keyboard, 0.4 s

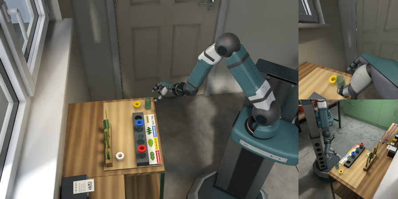R 28 1239 1209, -71 69 -12, -16 1 99, 35, tips 15 12 125, 15 81 125, 7 44 74. Base. Camera 1358, 0 72 69, 100 0 0

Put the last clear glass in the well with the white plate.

> a6 f13 w6 x1
